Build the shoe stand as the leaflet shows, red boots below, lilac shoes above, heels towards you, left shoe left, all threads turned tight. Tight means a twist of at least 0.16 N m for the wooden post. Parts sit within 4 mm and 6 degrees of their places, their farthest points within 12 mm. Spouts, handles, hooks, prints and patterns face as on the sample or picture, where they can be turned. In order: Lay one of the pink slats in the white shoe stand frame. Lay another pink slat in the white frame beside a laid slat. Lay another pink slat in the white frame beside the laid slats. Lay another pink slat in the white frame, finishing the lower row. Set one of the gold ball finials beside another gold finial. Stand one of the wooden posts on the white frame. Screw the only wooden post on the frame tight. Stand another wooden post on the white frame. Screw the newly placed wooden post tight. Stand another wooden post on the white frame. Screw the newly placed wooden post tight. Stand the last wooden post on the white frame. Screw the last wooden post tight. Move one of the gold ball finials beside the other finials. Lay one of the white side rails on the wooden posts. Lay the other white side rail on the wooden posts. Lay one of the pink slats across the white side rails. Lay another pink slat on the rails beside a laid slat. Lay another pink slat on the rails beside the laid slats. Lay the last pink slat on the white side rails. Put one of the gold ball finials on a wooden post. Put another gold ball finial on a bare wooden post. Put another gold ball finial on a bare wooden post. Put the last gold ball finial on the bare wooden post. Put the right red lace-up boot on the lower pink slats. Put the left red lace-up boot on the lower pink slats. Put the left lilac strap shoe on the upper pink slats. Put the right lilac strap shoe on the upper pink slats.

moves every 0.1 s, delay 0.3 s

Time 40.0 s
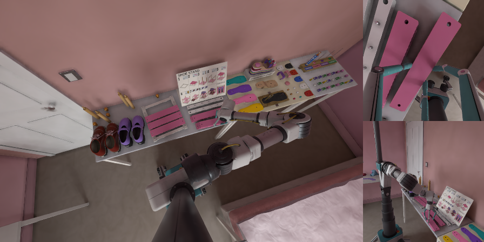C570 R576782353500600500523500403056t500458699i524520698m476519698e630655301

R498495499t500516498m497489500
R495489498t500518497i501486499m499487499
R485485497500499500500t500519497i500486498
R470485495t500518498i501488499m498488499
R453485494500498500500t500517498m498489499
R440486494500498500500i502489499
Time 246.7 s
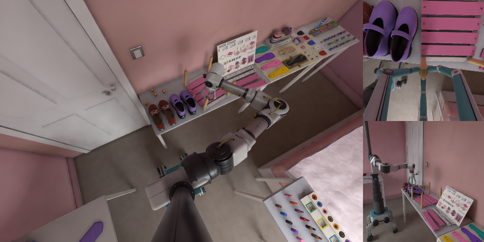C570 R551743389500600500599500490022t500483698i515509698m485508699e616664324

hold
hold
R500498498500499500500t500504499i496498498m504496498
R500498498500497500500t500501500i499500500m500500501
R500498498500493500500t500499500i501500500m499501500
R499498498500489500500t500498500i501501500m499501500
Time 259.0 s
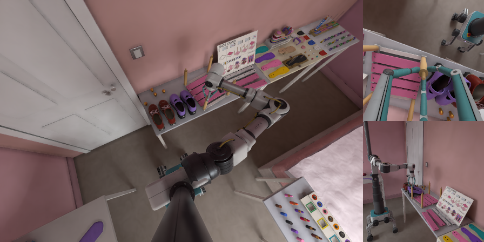C570 R551743389500600500400500492021t500483699i515508699m486509699e616663324

R499498499500572500500
R500498499500572500500
R500498499500572500500
R499498499500572500500
R499498499500572500500e501498499
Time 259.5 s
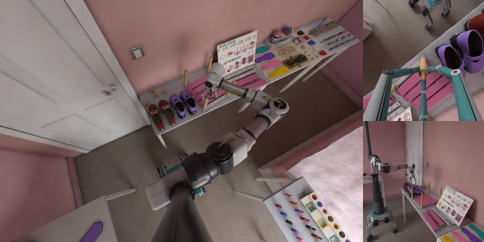C570 R551743389500600500440500580021t500483699i515508699m485509699e616664324

R500498498500572500500
R500498498500572500500
R500498498500572500500
R499498499500572500500
R499498499500572499500
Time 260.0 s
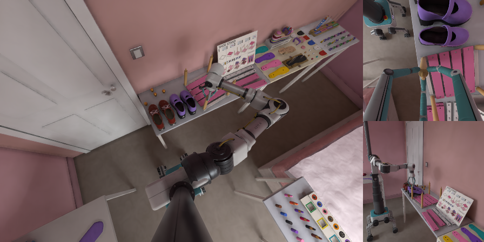C570 R552743389500600500537500593021t500483699i515508699m485509699e616664324

R499498498500572499500
R500498498500572500500
R500498498501568500500
R500498498501550500500e501497499
hold
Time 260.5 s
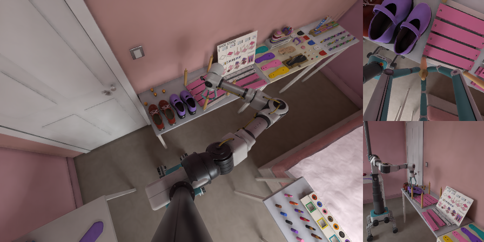C570 R551743389500600500596500528021t500483699i514508699m485509699e616664324

R499498499500511500500
hold
hold
Ri483491494m515489494
R499498498500499500500t500506498i491496497m508494497
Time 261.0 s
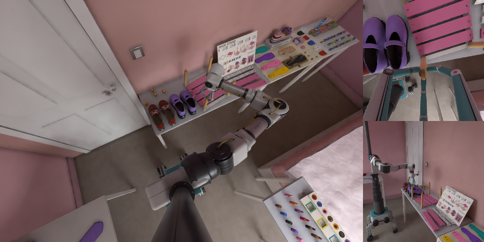C570 R552744389500600500597500475021t500483699i514508699m485509699e616664324

R499498498500498500500t500499500i499500500m501500500
R499498498500495500500i501500500m499501500
R499498498500492500500t500499500i501501500m499501500
R499499498500485500500t500498500i502501500m498501500
R500499499500476500500t500497500m498501500
R500499499500462500500t500493500i506503500m494503500
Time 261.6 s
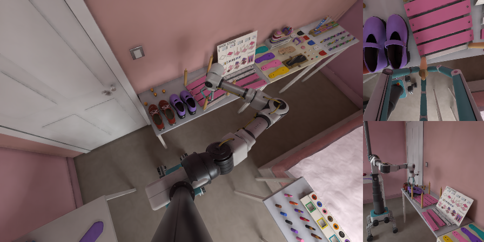C570 R551743389500600500598500479025t500482699i516510699m483510699e616664324

R500498499500448500500i506503500m494503500
R499498498500437500500t500495501i505503500
R499499498500431500500
R499499498500429500500
R499499499500428500500
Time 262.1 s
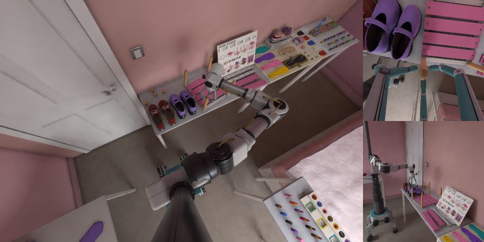C570 R552743389500600500597500525039t500474699i522513699m477513699e616664324

R499498499500428500500
R500498499500428500500
R500498499500428500500e501495500
R500498498500428500500
R499498498500428500500
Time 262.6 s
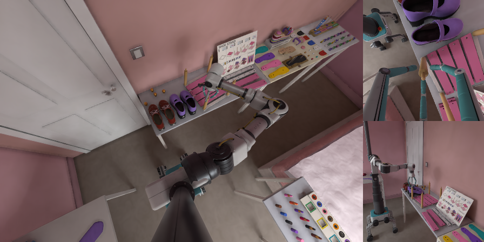C570 R551743389500600500522500598041t500473700i523514699m476514699e616665324

R499499498500428500500
R499499499500428500500
R500499499500428500500
R500498499500428500500
R500499498500428500500
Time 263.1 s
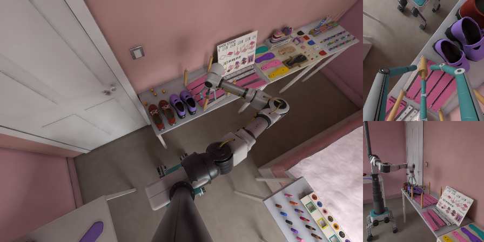C570 R551743389500600500428500570041t500473700i523514699m476514699e616663324

R499499498500428500500
R499499498500428500500
R499498499500428500500
R499498499500428500500
R499498499500428500500
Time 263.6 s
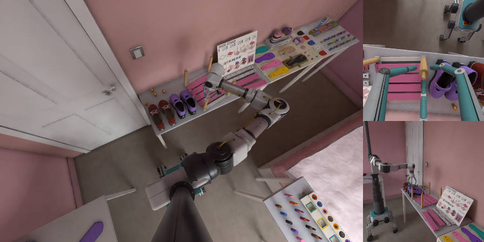C570 R552743389500600500401500486041t500473700i523514699m476514699e616663324

R499499499500428500500
R500499498500428500500
R500499498500428500500
R500498498500440500500
R499498498500462500500
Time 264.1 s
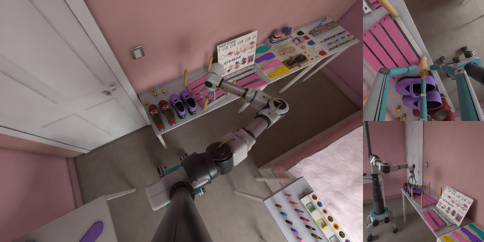C570 R551743389500600500469500405041t500473700i523514699m476514699e616664324

hold
hold
hold
hold
R500499499501501500500t500503500i498499500m502499500
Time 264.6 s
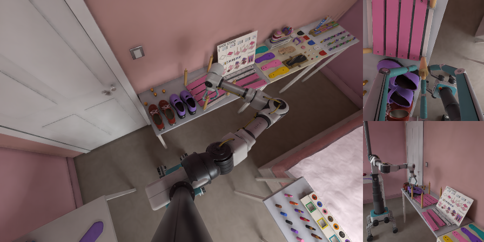C570 R551743389500600500522500403041t500473700i523514699m476514699e616664324

R500499499501502500500t500509500i493496500m507496500
R500499499500505500500t500512500i490494500m510494500e501495500
R499498499500508500500t500504499i495497499m505497499e500497500
R499498499500517500500t500501500i499499500m501500500
R499498498500528500500t500505498i495497498m504497498
R500499498500544500500t500511497i488493496m512493496
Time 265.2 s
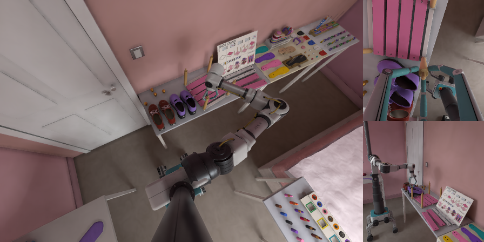C570 R551743389500600500519500402024t500482700i516509700m484509700e616663324

R500499499500558500500t500515495i481491493m518489493
R500499499500567500500t500515495
R499498498500571500500
R499498498500572500500t500514496i482491494
R499498498500572500500
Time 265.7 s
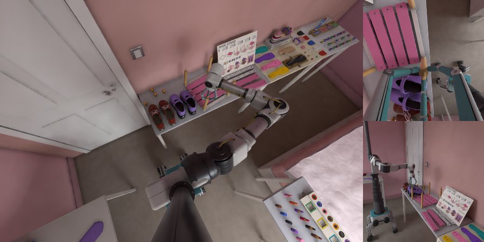C570 R552744389500600500467500406022t500483699i516508699m485509699e616664324

R499498498500572500500
R499498498500573500500
R499499498500573500500e500497501
R499499499500573500500
R499498499500573500500
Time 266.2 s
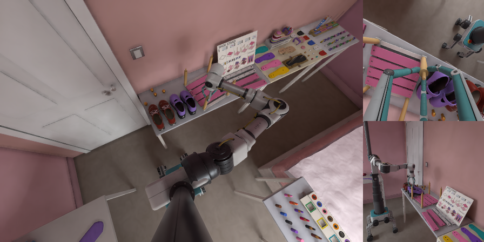C570 R552744389500600500402500478021t500484699i515508699m485509699e616664324

R499498499500573500500
R499498499500573500500
R499499499500572500500
R499499499500572500500
R499499499500572500500
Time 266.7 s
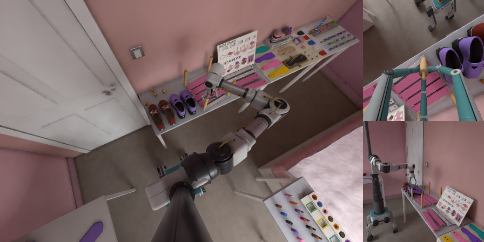C570 R551743389500600500431500572021t500484699i516508699m485509699e616663324

R499498499500573500500
R499498499500573500500
R499499499500573500500
R500499499500573500500
R500498499500573499500i482492494
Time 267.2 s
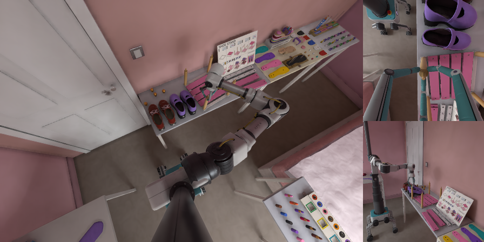C570 R551743389500600500525500597021t500483699i515508699m485509699e616664324

R500498499500573499500
R500499499500573499500e500498500
R500499499501569500500
R500499499501550500500
hold
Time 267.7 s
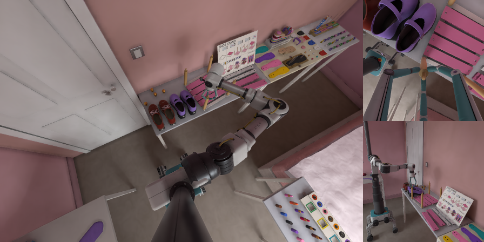C570 R551743389500600500596500528021t500484699i515508699m485509699e616664324

R500498498500511500500
hold
hold
hold
R500498499500498500500t500507498i491495497m509495497
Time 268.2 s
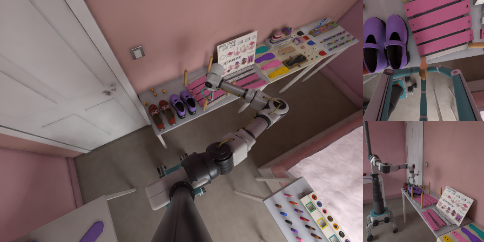C570 R552744389500600500597500475021t500484699i515509699m485509699e616664324

R500499499500496500500t500501500i499500500m500500501
R500499499500493500500t500499500i501501500m499501500
R499499498500489500500t500499500i502501500m499501500
R499499498500480500500t500498499m499501499
R499498498500470500500t500498500i502501500m498501500
R499498498500455500500t500492500i507504500m494504500
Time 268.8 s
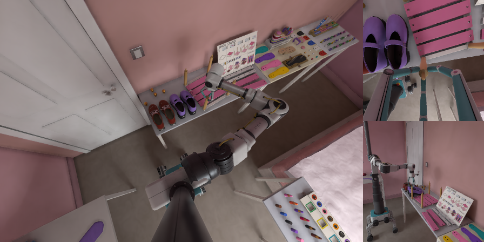C570 R552744389500600500597500478024t500482699i516509699m483509700e616664324

R499498499500441500500
R499499499500432500500
R500499499500428500500
R500499498500427500500
R500498498500427500500
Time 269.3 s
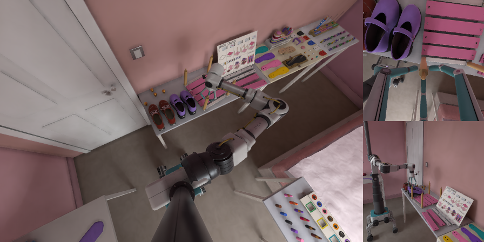C570 R552744389500600500597500525038t500474699i522513699m478513699e616664324

R499498498500427500500
R499498499500427500500
R499499499500427500500
R499499499500427500500e501496500
R499499499500427500500
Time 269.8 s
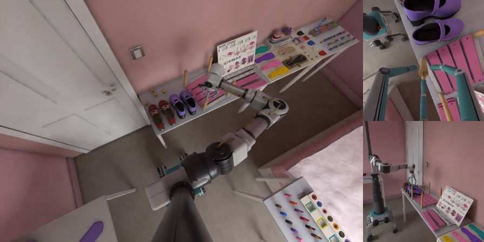C570 R552744389500600500519500598041t500473699i524514699m477514699e616665324

R499498499500426500500
R500498498500426500500
R500498498500426500500
R500499498500427500500
R499499498500427500500
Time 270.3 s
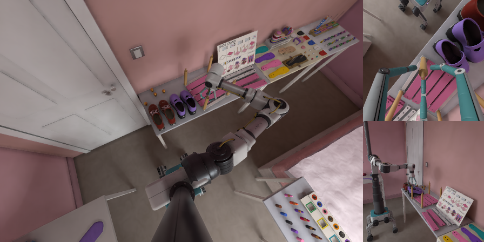C570 R551743389500600500426500567041t500473699i524514699m477514699e616663324

R499499499500427500500
R499498499500427500500
R499498499500427500500
R499498498500426500500
R499499498500426500500
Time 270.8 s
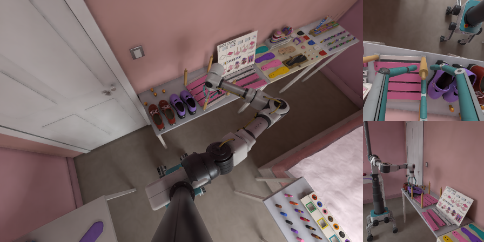C570 R552743389500600500405500470041t500473699i524514699m477514699e616664324

R500499498500426500500
R500499499500427500500
R500498499500431500500e501497499
R499498499501450500500
R499498498501472500500
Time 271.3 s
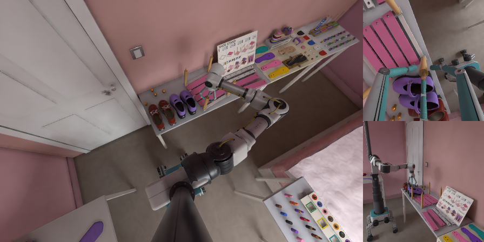C570 R552743389500600500467500405041t500473699i524514699m477514699e616664324

R499499498
hold
R500499499500499500500
hold
hold
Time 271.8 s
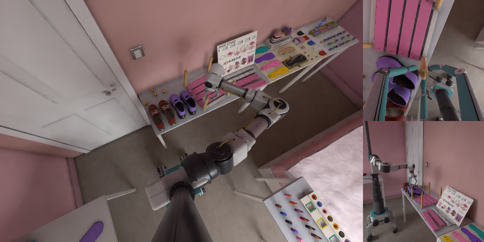C570 R551744389500600500531500405041t500473699i524514699m477514699e616664324

hold
R499498499500501500500t500505500i495497500m504497500
R499498498500503500500t500511500i491494500m509495500
R499498498500505500500t500511500i490494500m510494500
R499498498500508500500t500504499i495497499m505497499
R499499499500517500500t500508497i489494496m510494496
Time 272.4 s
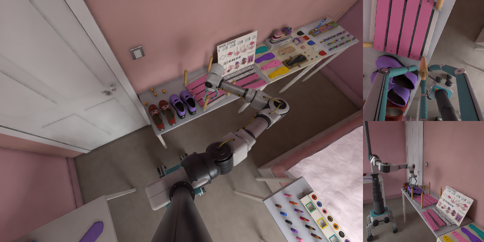C570 R552744389500600500531500405036t500476699i521512699m479512699e616664324

R499499499500528500500t500513495i483491493m516490493
R499499499500543500500
R500498498500555500500
R500498498500563500500
R499498498500566500500
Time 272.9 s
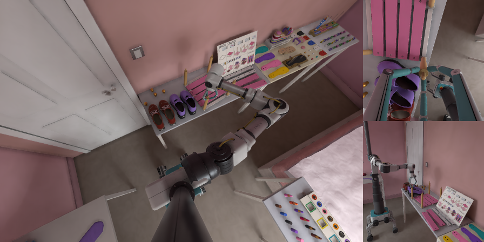C570 R551744389500600500509500400021t500483698i515508699m485509699e616664324

R499498499500568500500
R499498499500568499500
R499498499500568499500
R499498498500568500500
R499498498501569500500e501495500
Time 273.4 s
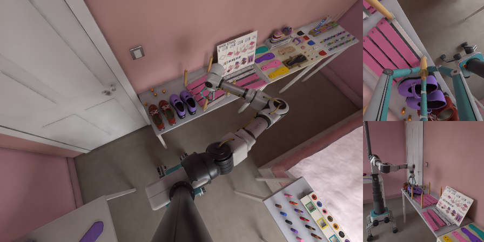C570 R551744389500600500436500424021t500483698i515508699m485509699e616664324

R500498498501569500500
R499498499500569500500
R500498499500568500500i483492494m514489495
R499498499500568500500
R499498498500568500500
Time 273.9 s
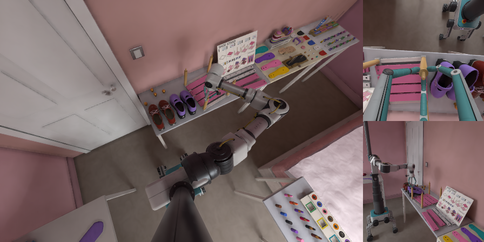C570 R551744389500600500400500510021t500483698i515508699m485509699e616663324

R499498498500569500500
R500498499500569500500
R500498499500569500500
R500498499500565500500
R499498498500547500500
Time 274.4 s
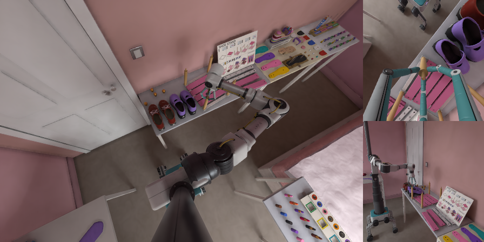C570 R551744389500600500460500592021t500483698i515508699m485508699e616664324

hold
hold
Rt500511497i484491494m516490494
hold
R500498499
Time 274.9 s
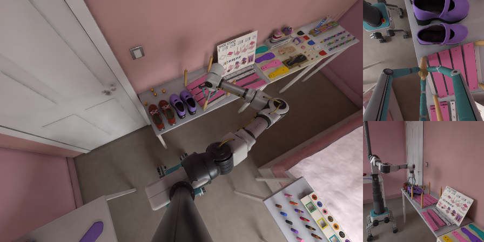C570 R551744389500600500527500596021t500483698i515508699m485508699e616664324

R500498499500504500500t500521492i473485487m527484487
R500498499500510500500t500533486i459476477m541476477
R499498498500517500500t500535485i457475475m543474475
R499498498501523500500t500534485
R499498499501526500500i456476475m542474475
R499498499500527500500m542473475
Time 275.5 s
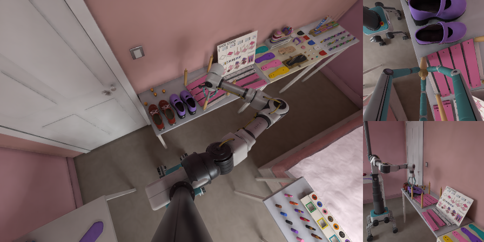C570 R552744389500600500534500594020t500484698i514508698m486508698e616664324

R499498499500528500500
R499498499500528500500
R499497499500528500500i454478474m539471475
R499497499500528500500
R499498499500528500500i452482474m537468475
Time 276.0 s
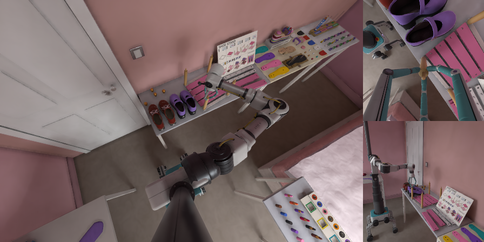C570 R552744389500600500566500576019t500484698i516506699m488510698e616664324

R499497499500528500500m536466475
R499497499501528500500i451486475m534463476
R500497499500528500500i450488475m532461476
R500497499500523500500i449490475m531460475
R500497499500515500500i449491475m531458475
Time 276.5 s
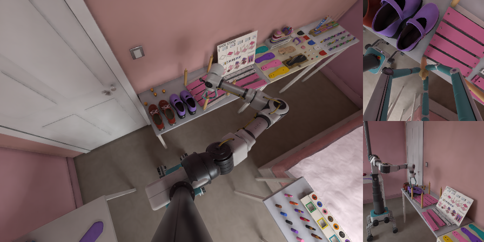C570 R551744389500600500588500548020t500485697i517502698m491514698e616664324

hold
Rt501533486i448494475m531457474
Rt501533486i447495475m531456474
Rt501533486i447496475m531455473
Rt501525490i459491481m529467480
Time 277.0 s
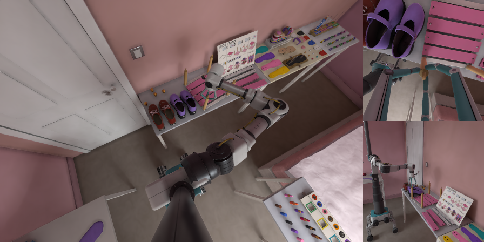C570 R551744389500600500598500522019t500485697i517501698m491513698e616664324

Rt500509497i486498496m509489496
Rt500499500i501500500m500501500
R499496499t500499500i501501500m499501500
Rt500499500i501502500m499501500
Rt500499500i501502500m498500500
Rt500495500i505505500m494502500
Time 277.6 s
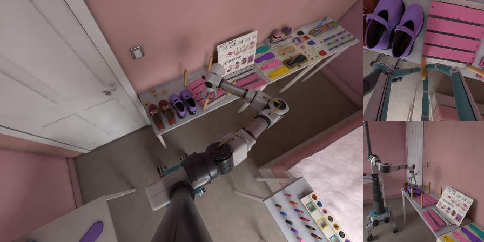C570 R552744389500600500598500522023t500482698i519501698m489515698e616664324

Rt500491501i504508501m490500501
Rt500493501i503508501m492499501
Rt500497501i501506501m495498501
R500494499t500499501i501504500m497499500
R500485499i501503500m497500500
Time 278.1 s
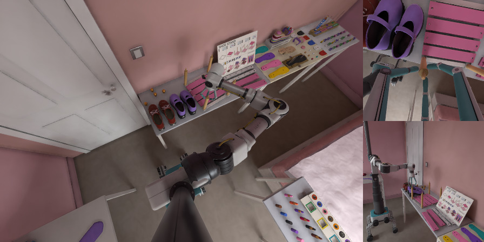C570 R552743389500600500598500521037t500474699i523508699m481516699e616664324

R500476499t500499500
R499470498
R498467498501499500500
R497465499503497501500
R489469502505494503500
